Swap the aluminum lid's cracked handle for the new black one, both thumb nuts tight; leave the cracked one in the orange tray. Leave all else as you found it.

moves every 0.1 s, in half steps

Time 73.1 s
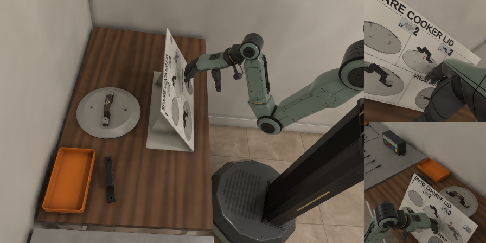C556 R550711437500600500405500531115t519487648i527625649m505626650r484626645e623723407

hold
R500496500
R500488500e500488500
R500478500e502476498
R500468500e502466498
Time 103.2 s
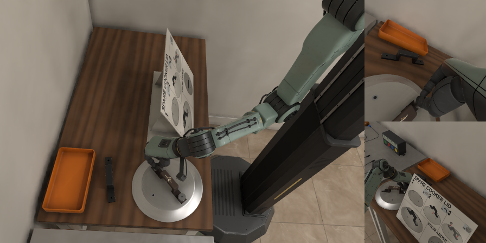C556 R508733356499600499412500548000t520549647i523565648m508553579r487550570e610680392

R500502500501572498500t500494502i499505502m500500505r500499507
R500502500501576498500m500498506r500499507
R501502498501578496500m500500503r500500504
R501504498501572496500m500500503
R500512500501556496500m500500503
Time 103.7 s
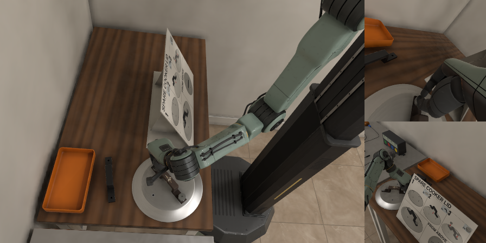C556 R508733356499600500458500591000t520543649i522570650m508551586r487548579e593678380

R501518502501528496500m500501502
R502512501501480498500m500501502
R504512499501440498500
R504512501499424498500m500501501
R502512501499422498500
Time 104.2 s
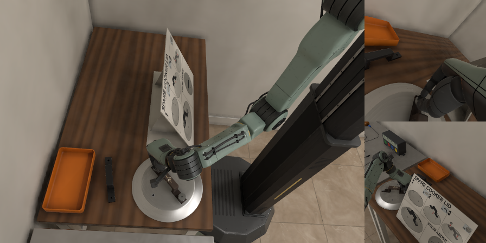C556 R508734356499600500444499583000t520543649i522569650m508552589r487548580e598679383

R502514501501422498500t499500500
R504514501501422498500
R504512501498428499500t499501500
R504512501498434499500i499502501
R503512503500438500500t498501500
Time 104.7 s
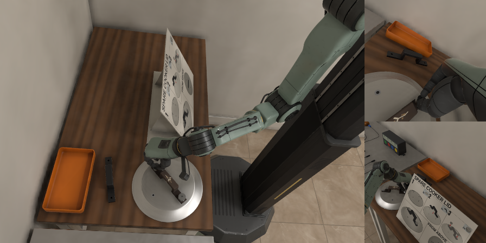C556 R508734355500600500404500528000t520543649i522568650m508553589r487548580e613680394

R501514502500442500500i499503501
R501514502500446500500
R501514502500448500500
R501514502500450500500i499504501
R501514502501452498500t498501499
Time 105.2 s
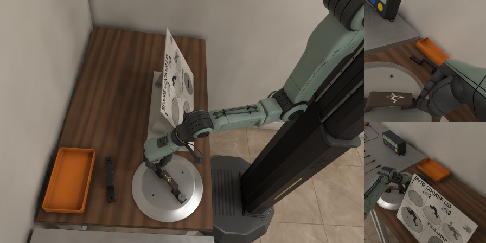C556 R508734355499600500402499483000t520543649i522568650m508553589r487548580e618680395

R501512502500466500500i499505501
hold
R501512502t498500500
hold
Ri499506501
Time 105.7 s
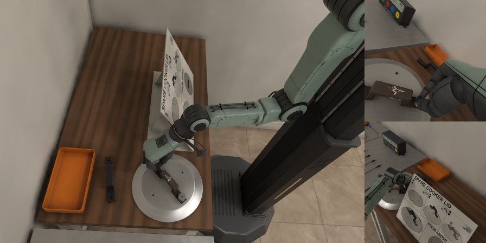C556 R508734355499600499407499464000t520544648i522568650m508553589r487548580e618680395

R501504502501510498500
R501494502501526498500i499506502
R499492502502540499500
R500494500502548501500t500499500i500499500
R500496500500550500500t502499501i501496499
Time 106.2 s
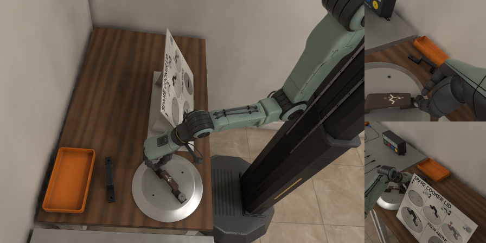C556 R508733356500600500400500492001t518544648i521574652m508553589r487548580e618680396

R500498500500552500500i501496499
R499500498500554500500t501500500
R499502498500556500500
R500502500500562500500
R500500500501568498500i500499500
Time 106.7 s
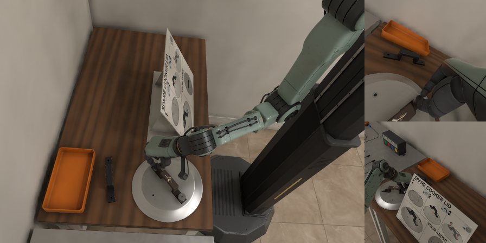C556 R508733356499600499410499544000t519543649i522570651m508553589r487548580e611680393

R501500498501572498500
R499500498501574498500
R498500499501576498500
R500502500501574496500
R502510501501562496500
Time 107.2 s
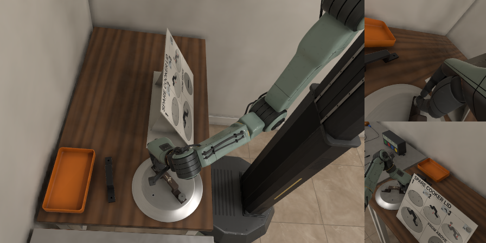C556 R508733356499600500454500589000t519543648i522569651m508553589r487548580e594678381

R502518501501540498500
R500514500501494498500
R502512499501448496500
R502512501499426498500i500501500
R502514501499422498500i500501500
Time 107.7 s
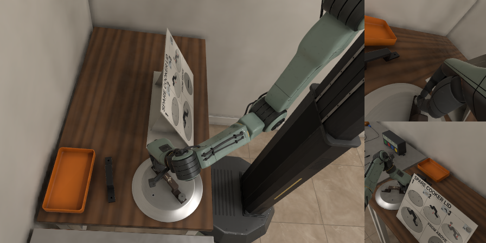C556 R508734356499600500447499585000t520543648i522569650m508553589r487548580e598679383

R502514501501422498500t500499501
R502512501500422500500
R504512501498426499500i500502500
R504512501498432499500
R502512501500438500500
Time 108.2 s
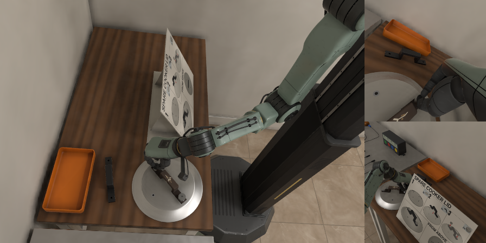C556 R508734356500600500405500531000t520544649i522570650m508553589r487548580e613680394

R502512501500442500500t499498500
R502512501500444500500
R501512502499446502500
R501512502499450502500i500500501
R501512502500450500500t498498501
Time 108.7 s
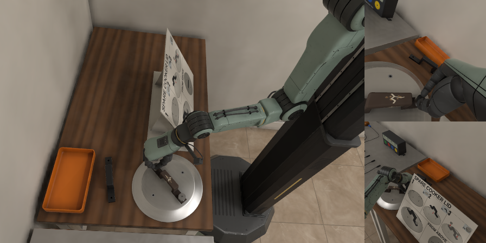C556 R508734356499600500402499481000t521544648i522570650m508553589r487548580e618680395

R501512502500460500500
hold
Rt497498500i499501500
R501512502500498500500t497497500
hold
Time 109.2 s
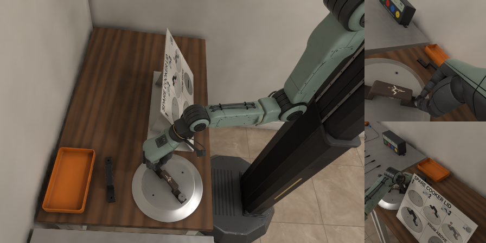C556 R508734356499600500407499464000t520543649i521569650m508553589r487548580e618680395

hold
R501502502501514498500
R501492502501532498500
R499492502500542500500
R500494500500548500500t501501500
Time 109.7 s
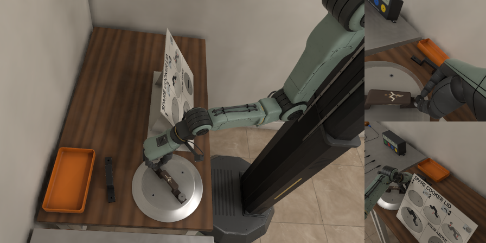C556 R508733356500600500402500479001t518541649i521570650m508553589r487548580e618680395

R501498498500550500500t501502500
R501500498502552501500i500499500
R500500500502556501500t501501500
R498500499500558500500
R499500498500562500500
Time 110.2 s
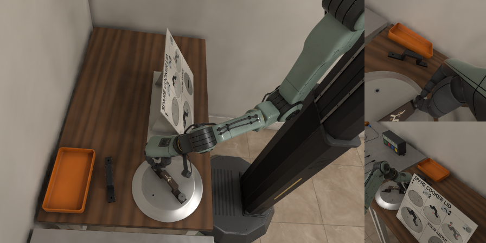C556 R508733356500600500406500535000t519542649i521569650m508553589r487548580e612680394

R499500498500568500500
R500500500501572498500
R500500500501576498500i500501500
R499500498501576498500
R499502498501572498500
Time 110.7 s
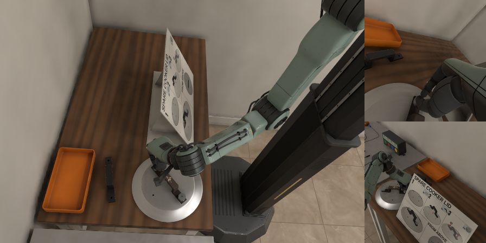C556 R508733356499600500451499587000t519543649i521570650m508553589r487548580e597679383

R500512500501558496500
R502518501501532496500
R500514500499484498500
R502512501499442498500
R502512501501426498500i500499500
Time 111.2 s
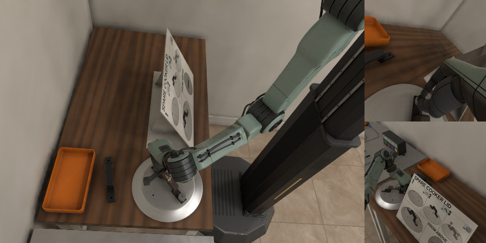C556 R508734356499600500463500593000t519543649i521570650m508553589r487548580e595678381

R502512501501422498500
R502512501500422500500
R502514501500422500500
R502512501500428500500
R501512502500434500500
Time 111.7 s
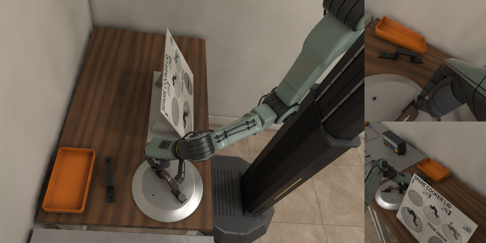C556 R508734356500600501409500540000t520543649i521569650m508553589r487548580e611680392

R501512502500438500500
R502512501498442499500
R503512503498446499500
R503512503500448500500t499501500
R501512502500448500500
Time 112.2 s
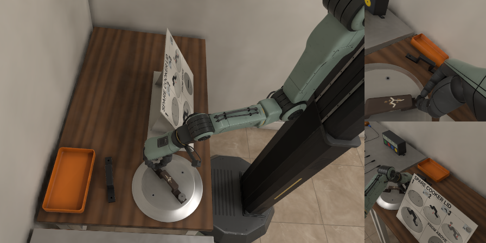C556 R508734356500600500401500489000t521543649i521569650m508553589r487548580e617680395

R501512502500450500500
R501512502500464500500t498501500
hold
R501512502500496500500i500500499
Rt497501499
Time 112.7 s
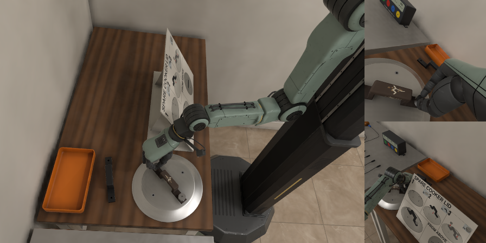C556 R508734356500600500407500464000t521543649i521570650m508553589r487548580e617680395

R501512502500500500500i500500499
R501506502500510500500
R499494502500526500500t497500500
R499490502500538500500i500499500
R500492500500546500500t500499501i500500501
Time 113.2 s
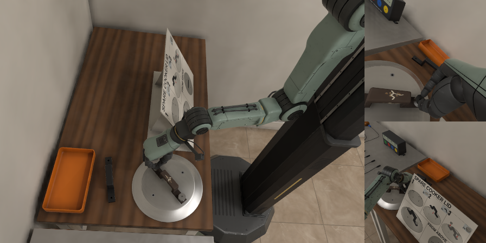C556 R508733356500600500402500481000t518543648i522570649m508553589r487548580e618680395

R501498498502550501500t501500500
R501500498502552501500t502500500
R498500499500554500500
R498500499500556500500
R498500499500562500500
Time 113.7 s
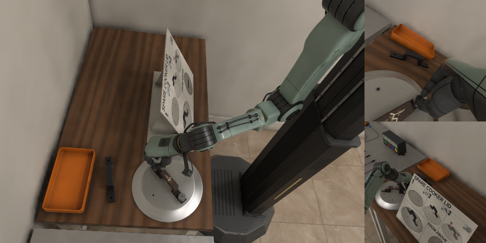C556 R508733356500600500403500526000t519543649i522570650m508553589r487548580e613680394

R501500498500568500500
R501500498501572498500
R498500499501574498500
R498500499501576498500
R501502498501576498500
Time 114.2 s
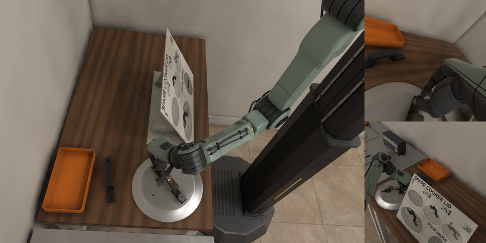C556 R508733356499600500447500585000t519543649i522570650m508553589r487548580e598679383

R501508498501562498500
R500516500501542496500
R499516502501500496500
R502512501499452498500
R502512501499428498500
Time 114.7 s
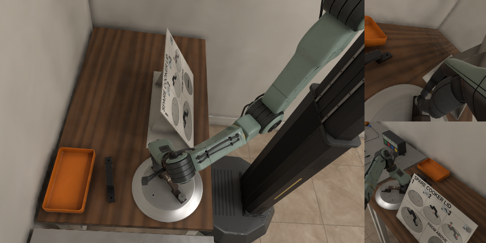C556 R508734356499600500461499592000t519543648i521569650m508553589r487548580e594678380

R502514501501422498500
R502514501500422500500
R502512501500422500500
R502514501500426500500
R502514501498430499500
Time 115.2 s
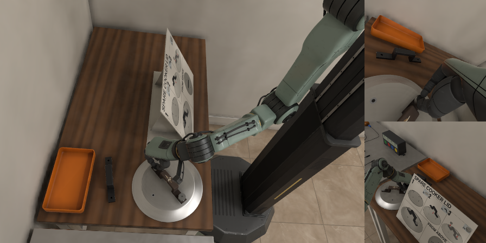C556 R508734356499600501410499544000t520543649i522569650m508553589r487548580e610680392

R502512501498436499500
R502512501500442500500
R502512501500446500500
R502512501500448500500
R501512502500448500500t499500501
